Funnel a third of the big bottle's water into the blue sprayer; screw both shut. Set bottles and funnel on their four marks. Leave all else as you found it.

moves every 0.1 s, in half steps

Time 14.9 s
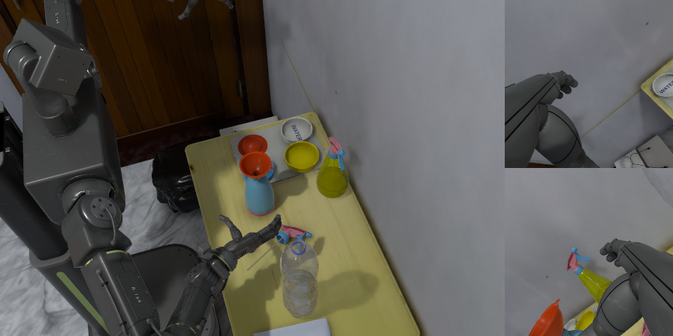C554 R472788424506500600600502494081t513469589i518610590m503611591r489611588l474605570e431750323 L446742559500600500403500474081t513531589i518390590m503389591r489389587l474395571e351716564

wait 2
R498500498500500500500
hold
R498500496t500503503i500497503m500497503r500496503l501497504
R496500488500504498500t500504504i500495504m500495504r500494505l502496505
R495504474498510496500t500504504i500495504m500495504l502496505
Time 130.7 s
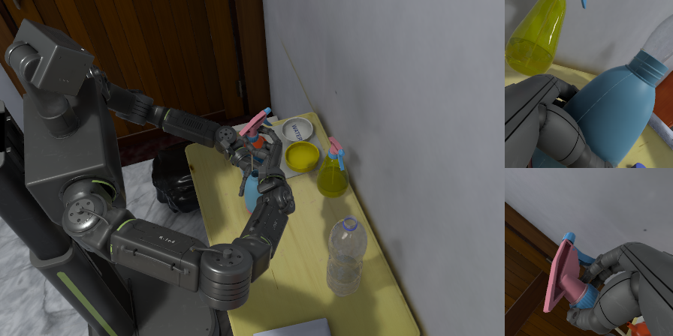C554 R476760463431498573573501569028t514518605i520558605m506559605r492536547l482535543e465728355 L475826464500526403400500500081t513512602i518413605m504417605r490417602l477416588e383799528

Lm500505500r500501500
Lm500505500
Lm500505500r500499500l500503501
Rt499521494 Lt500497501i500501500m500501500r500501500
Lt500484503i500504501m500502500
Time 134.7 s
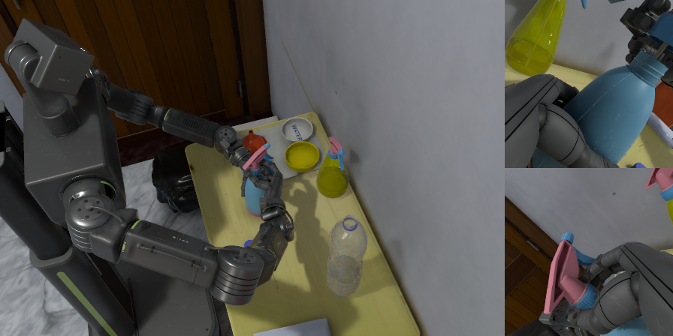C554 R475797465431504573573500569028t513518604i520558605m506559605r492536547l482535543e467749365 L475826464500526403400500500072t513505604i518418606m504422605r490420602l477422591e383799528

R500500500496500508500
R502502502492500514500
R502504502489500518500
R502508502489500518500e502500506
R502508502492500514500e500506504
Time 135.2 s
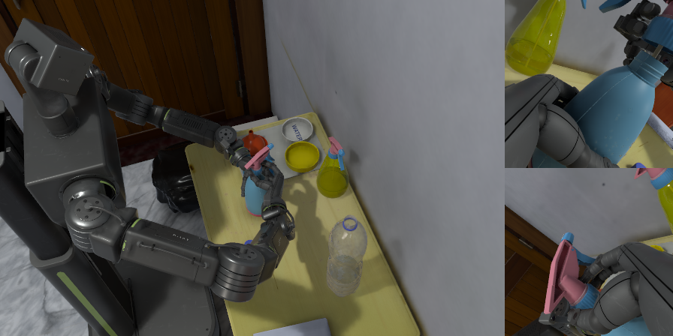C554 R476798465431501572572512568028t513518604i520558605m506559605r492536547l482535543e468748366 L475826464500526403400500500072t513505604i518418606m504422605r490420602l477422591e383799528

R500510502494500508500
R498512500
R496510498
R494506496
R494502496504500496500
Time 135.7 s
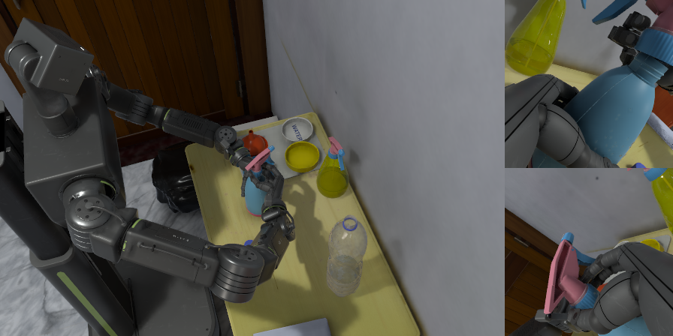C554 R475801465431501572572515568028t513518604i520558605m506559605r492536547l482535543e468749367 L475826464500526403400500500072t513505604i518418606m504422605r490420602l477422591e383799528

R494502496508500492500
R494502496512500486500
R496502496515500484500
R496504496515500484500
R498504498514500486500
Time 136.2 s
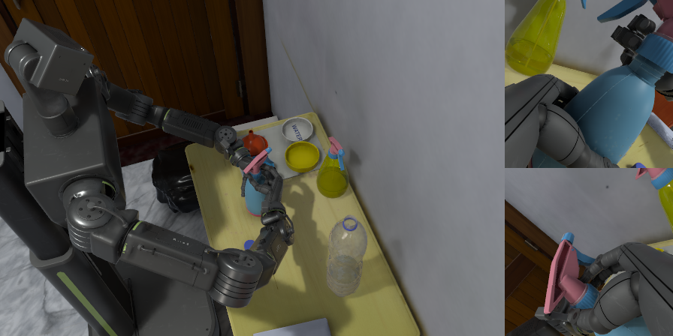C554 R475801464431501572572502569028t514518604i520558605m506559605r492536547l482535543e466753366 L475826464500526403400500500072t513505604i518418606m504422605r490420602l477422591e383799528

R498504500
R498504502
hold
R498500500
hold
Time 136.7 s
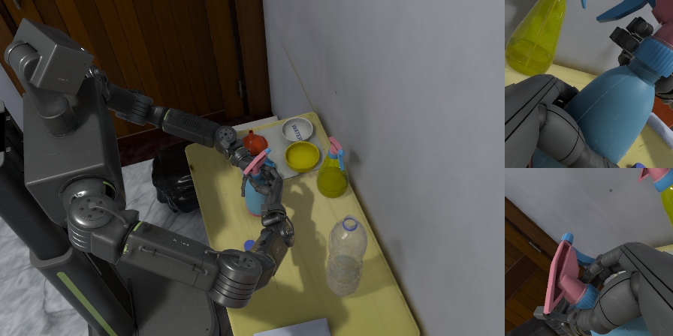C554 R475802464431501572572498569028t514518604i520558605m506559605r492536547l482535543e466755366 L475826464500526403400500500072t513505604i518418606m504422605r490420602l477422591e383799528

hold
R498500500
R498502500
R498506500
R498508500500502498500
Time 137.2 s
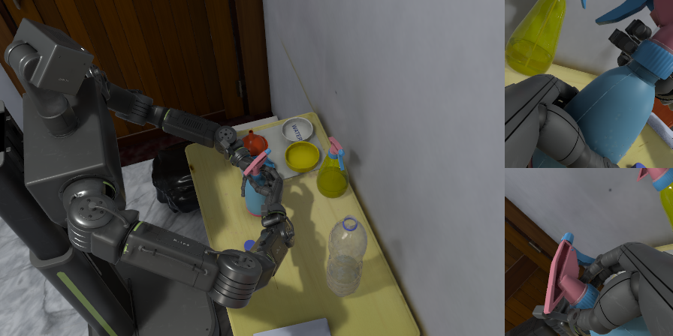C554 R475803464431501572572498569028t514518604i520558605m506559605r492536547l482535543e466756367 L475826464500526403400500500072t513505604i518418606m504422605r490420602l477422591e383799528

R498508500
R496508500
hold
R498498500
Rt499521494
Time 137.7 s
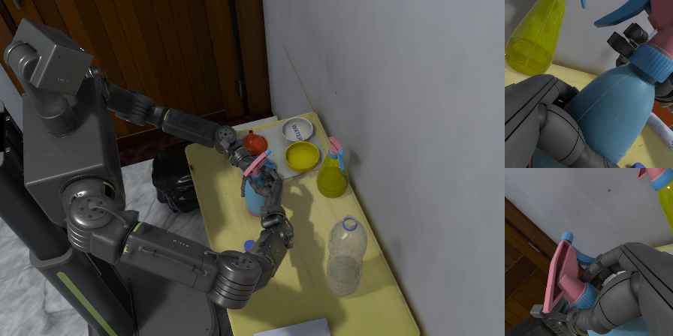C554 R475804464432501573573497568028t514518605i520558605m506559605r492536547l482535543e466757367 L475826464500526403400500500072t513505604i518418606m504422605r490420602l477422591e383799528

hold
hold
hold
hold
hold
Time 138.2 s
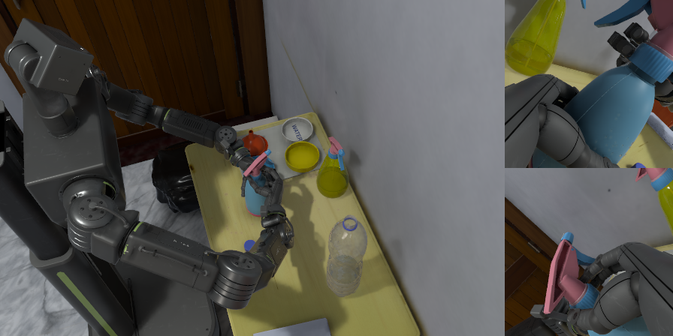C554 R475803464432501573573497568028t513518604i520558605m506559605r492536547l482535543e466756366 L475826464500526403400500500072t513505604i518418606m504422605r490420602l477422591e383799528

hold
hold
hold
hold
hold
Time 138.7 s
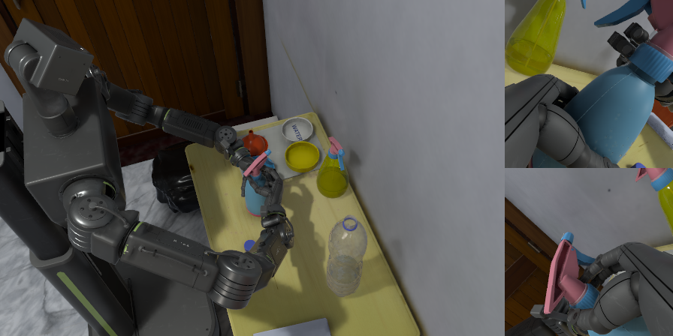C554 R475803464432501573573497568028t513518604i520558605m506559605r492536547l482535543e466756366 L475826464500526403400500500072t513505604i518418606m504422605r490420602l477422591e383799528

hold
hold
hold
R496500500500510500500t500526492i498489497m499486495 L498498500500494500500t500470500i500511501m500508499r500503500
R494500500500524500500t501527491i498488497 L498498500500488500500t501469500i500512502
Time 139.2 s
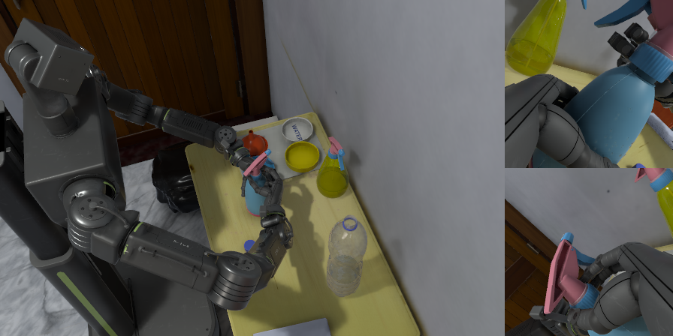C554 R475803464434501575575497566028t513518604i520558605m506559605r492536547l482535543e465757366 L475826464501526403400500499072t513504604i518418606m504422605r490420602l477422591e383799528

R492500498500548500500m499486494 L496500500500478500500t501468500
R490500496500568500500 L494500500500470500500r500504500
R488500494500582500500e397610420 L494500498500464500500
R486498494500586500500e388616446 L494500498500460500500
R484500495500588500500e405604483 L494498496500458500500
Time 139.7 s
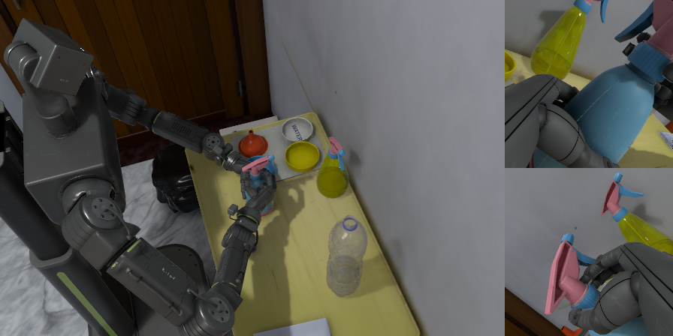C554 R475803464480500598598496520027t512518604i520558605m505559605r492536547l482535543e450773352 L475826464524526406403500475071t513504604i518418607m504422605r490420602l477422591e377799529

R486502498498592502500e425592517 L494498496500458500500
R488504500498594502500 L494500500500458498500e532466545
R488506502498594502500 L492502502500460500500
R486504504498592502500e427596594 L492500500500460500500
R486502504498586502500e402598605 L492498496500462500500
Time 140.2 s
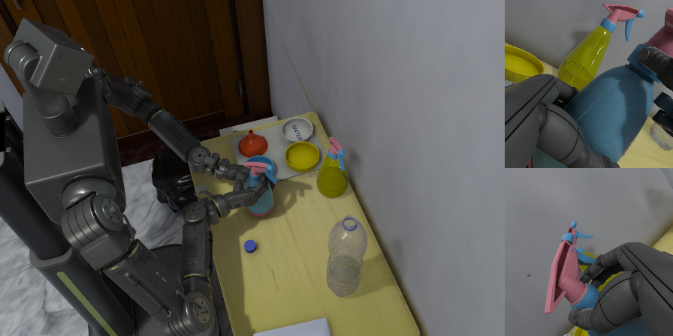C554 R474803464545501589589497455027t513518604i520558605m505559605r492536547l482535543e435793361 L475826465551525418415500447071t513504604i517418606m503422605r489420602l477422591e380794536

R488502504500570502500e399582597 L494500496502468500500
R492502502500552502500e413558577 L496500496502478500500
R496502500500532500500e446532550 L498500498502488500500
hold
L500498498500498500500t499469500r500505501
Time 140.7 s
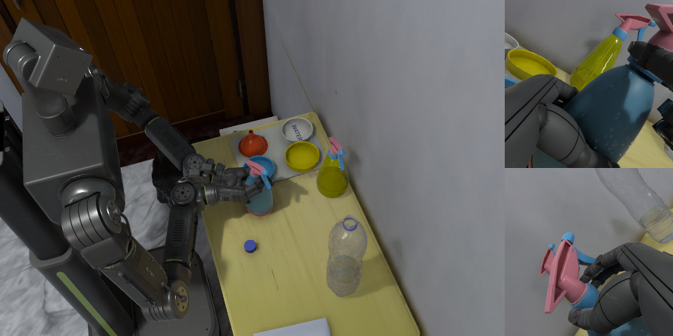C554 R474804464570502572572497430027t513518604i520558605m505559605r492536547l482535543e420805376 L475826464561526426423500436071t514504604i517418606m504422605r489420602l477422591e379797532

hold
hold
Lr501504500
hold
Rt500514497i499494499m500493498
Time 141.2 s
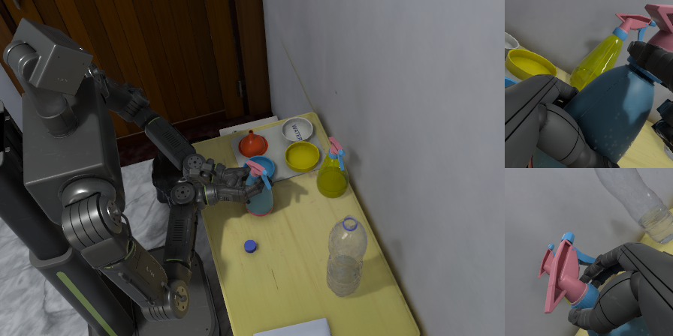C554 R474804464570501572572497430027t513518604i520558605m505559605r492536547l482535543e419805376 L475826464562526426423500436071t513504604i517418606m504422605r490420602l477422591e379797532

Rt501500500i500499500m500499500
Rt500499500i500501500m500501500
Rt500499500i500502500m500501500
Rt499499500i500502500m500502500
Rt499498500i500503500m500503500
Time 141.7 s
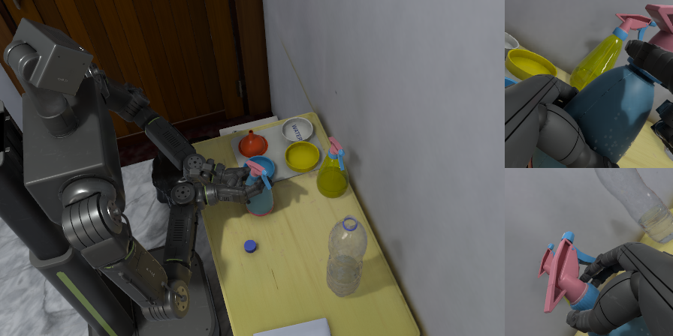C554 R474804464570502571572497430033t513516605i520561606m505561605r492536547l482535543e419805376 L475826464562526426423500436071t513504604i517418606m504422605r490420602l477422591e379797532

Rt499495500i500505500m500506500r500500502l500500502
Rt500497500m500504500r500499503l500499503
Rt500499500m500502500r500498506l500498505
Rr500500504
R498498498500498500500r500500503l500500503
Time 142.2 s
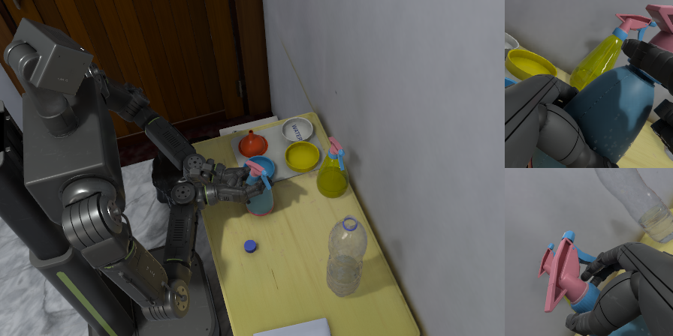C554 R474804464570502572572497430040t513513605i520565606m505565605r492535552l482533548e419805376 L475826464562526426423500436071t513504604i517418607m504422605r490420602l477422591e379797532

R500498498500496500500r500500502l501500501e492502494 L498500498500502500500
R502500496500484500500l501500501e491498476 L500500498500508500500
R504500494502464500500r500500502l500500501 L500500498500516500500
R508498492502442500500l500500501 L502498500500526500500
R510500492502422500500l500500501 L504498500500536498500
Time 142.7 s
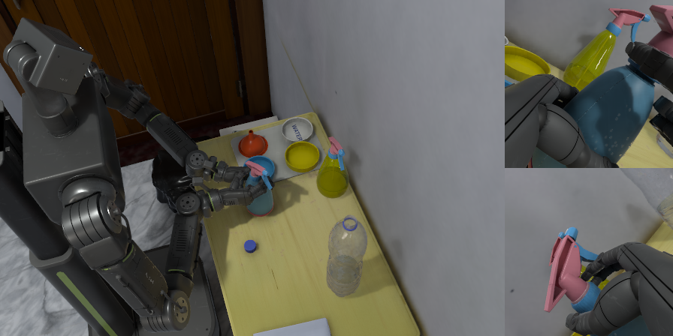C554 R475804464551501586586497449039t513513605i520565606m505565605r492534554l482533549e421802368 L475826464553526419417500445071t513504604i518418606m504422605r490420602l477422591e380796534

R512498492500414500500r500499501 L504498500500540498500
R510498494500416500500 L502498500500538500500
R508496494500422500500 L502494496500536500500e473526467
R506496496500424500500 L500498500502534500500e452550430
R508498498498426500500e573430479 L498502504502532500500
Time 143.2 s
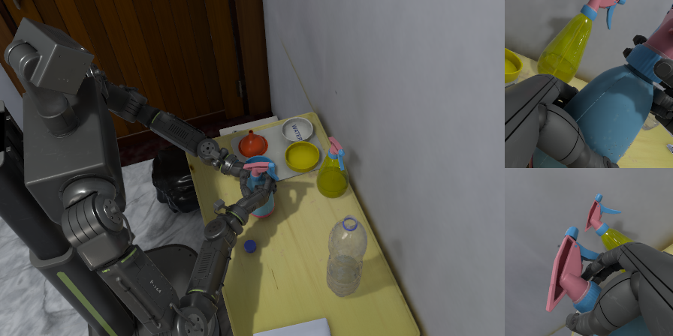C554 R475803464493499600600497507039t513513605i520564606m505565605r492533555l482533550e433788351 L476826463529525408404500470071t513504604i517418606m503422605r490420602l477422591e377797531

R510504502498426500500 L498504506502532500500
R514504504498424500500i500502499 L500502504500534500500
R514502504498418500500 L502500502500536500500
R510500500496424500500 L502500500500532500500
R506498498494436500500 L500498498500526498500
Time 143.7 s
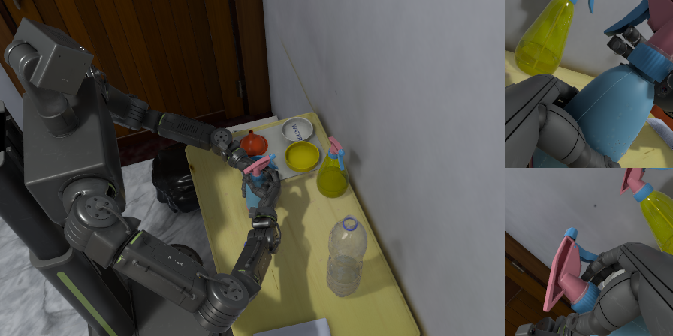C554 R475804465442499582582497558039t513513605i520564605m505565605r492533555l482533550e458766358 L475826464505526404400500494071t514504604i518418606m504422605r490420602l477422591e379801525

R502498498496458498500 L498498498500518498500
Ri501503501
hold
hold
Rt500502500i500501500m500499500
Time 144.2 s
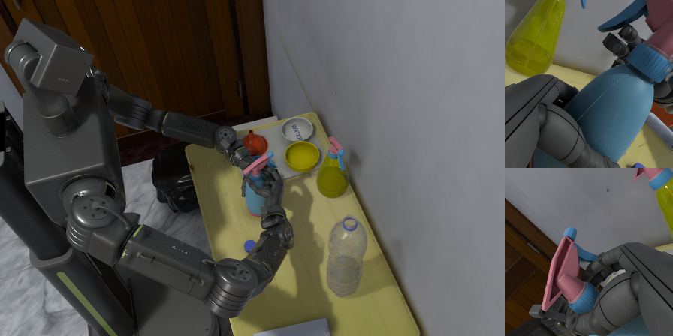C554 R475804464432501573573497568040t513513605i520566605m505565605r492533555l482533550e463761364 L475826464500526403400500500071t514504604i518418606m504422605r490420602l477422591e382800525

Rt500505500i500495500m500495500
Rt500505500 Lt498470500r499504501
Rt500505500i500495500m500495500
Rt500500499i500495500m500495500
Ri500495500m500495500
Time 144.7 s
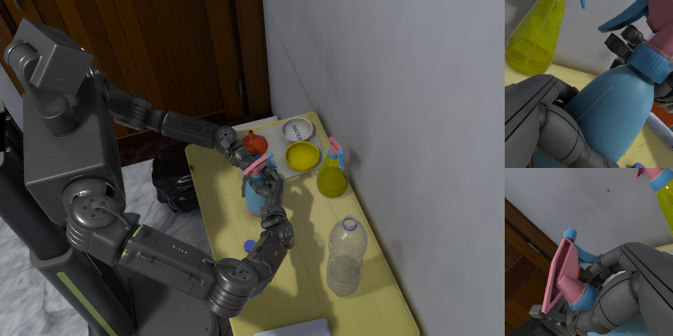C554 R475804464432501573573497568032t513515605i520559606m505559606r492533555l482533550e463761364 L475826464500526403400500500071t513504604i518418606m504422605r489420602l477422591e382800525

Rt500503500i500499500m500499500
Rt501515498i500496499m500496498r500501499l500500499
Rt502525494i499492497m500492496r500500498l500500498
Rt503529491i498488496m499488495r500500497l501500498
Ri498488496l501500498
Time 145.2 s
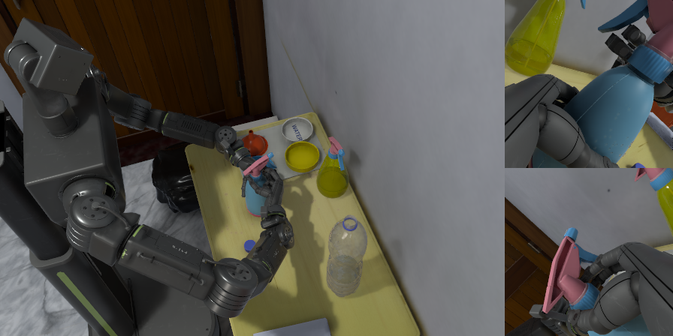C554 R475804464432501573573497568028t513518604i520558605m505558605r492534553l482533548e463761364 L475826464500526403400500500071t513504604i517418606m504422605r489420602l477422591e382800525

Rt503528491i498487496m499487495r500500498l501501498
Rr500500498
Rr500500498l500500498
Ri499487497r500500498l500500498
R498500498498506500500 L498500500500496500500
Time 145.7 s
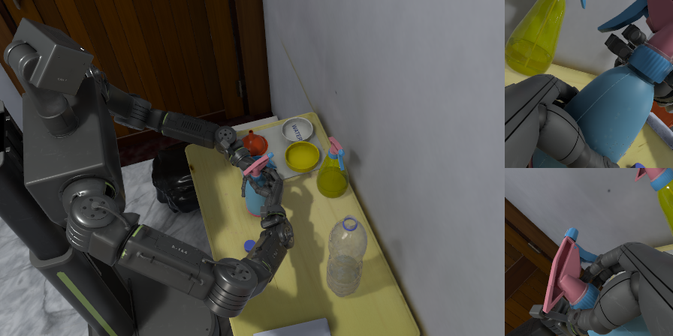C554 R475804464432501573573497568027t513518605i520558605m505558605r492534550l482534545e463761364 L475826464500526403400500500071t513504604i517418606m504422605r489420603l477422591e382800525

R496498498498518500500r500500498l500500498 L498500500500492500500
R494498498500540500500 L496500500500482500500
R492498496500562500500 L496500500502472500500
R488498496500572500500r500501499l500501499 L494500500502466500500
R486498496498572500500e362628447 L492500500502466498500m500509500r501503500
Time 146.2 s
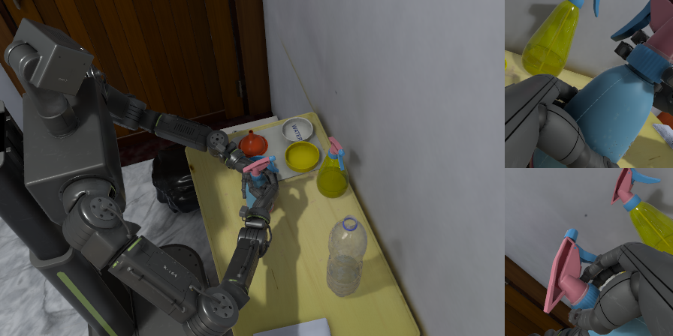C554 R475804464463501593593497537027t512518604i520557605m504558605r492534548l482534543e452772353 L475826464516527405401500483071t513504604i518418606m504422605r489420603l477422591e377801525

R486496496500568500500 L492502498500468500500
R488496494502568500500 L494502498500468500500e482498505
R490498496502570500500r499501499 L494498494498470498500
R490500498500576502500 L494496494498466496500
R490502502500584502500 L494498494498462498500
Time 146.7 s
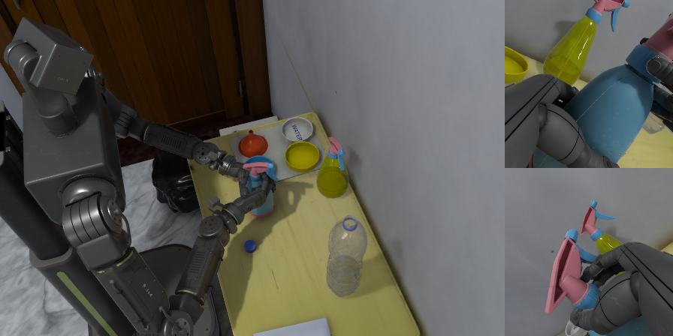C554 R475803464514501599599497486027t511519604i521557605m504559605r491535547l482535543e424794353 L475826463538525411408501461071t513504604i517418606m504422606r490420602l477422591e370803521

R488502502500588502500 L494502498500458500500
R486502504500590502500 L494502500502458500500
R488500506500580500500e430554614 L494500502502464500500
R492500508500562500500 L494500502500472500500
R494500506502542500500t506527491i497487496m501486495r500501500 L496500502500480500500
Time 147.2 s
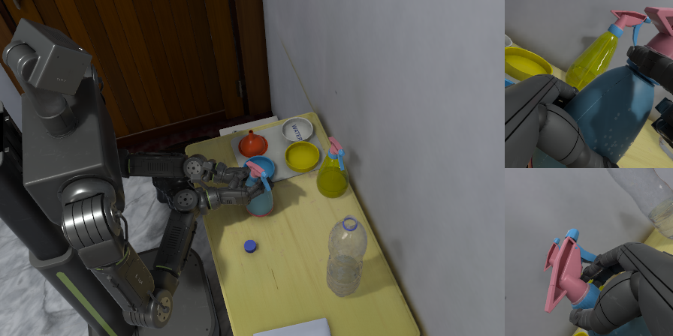C554 R474804463565502576576497435027t512519604i521557605m504559605r491535547l482535543e409807373 L475826464559526424421500439071t513504604i517418606m504422606r490420602l477422591e357809490

hold
hold
R500498500500502500500 Lt500471500r499504500
hold
hold
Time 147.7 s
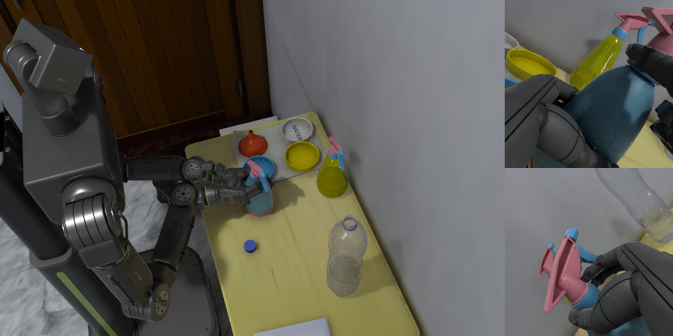C554 R474804464569502572572497431027t513518604i520558605m506558605r491536547l482535543e407808378 L475826464562526426423500436071t513504604i518418606m504422606r489420602l477422591e356808485

hold
Rt502514497i499493498m499493498
Rt501500500i500499500m500499500
Rt500499500i500501500m500501500
Rt500499500i500502500m501502500
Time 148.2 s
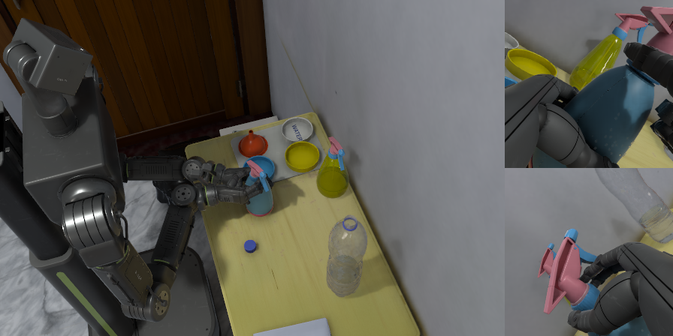C554 R474804464569502572572497431031t512516605i520559606m506560605r491536547l482535543e407808378 L475826464562526426423500436071t513504604i518418606m504422606r489420602l477422591e356808485

Rt501499500i500503500m500502500
Rt501498500i500503500m500503500
Rt501496500i500505500m500504500r500500501l500500502
Rt500497500m500504500r500498505l500499503
Rt500499500i500504500r500499504l500498505
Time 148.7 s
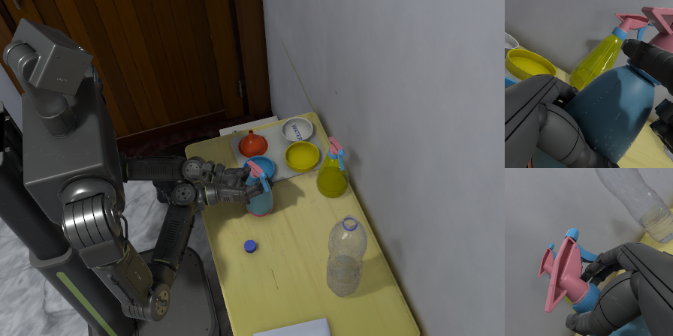C554 R474804464569502572572497431039t513513605i520563605m506564605r491535550l482534545e407808378 L475826464562526426423500436071t513504604i518418606m504422606r489420602l477422591e356808485

Ri500504500
Rm499500500r500500502l500500502
R500498500500496500500l501500501 L500500500500502500500
R502498498500484500500r500500502l501500501 L500500500500508500500
R504500496502464500500l501500502 L502500500500518500500
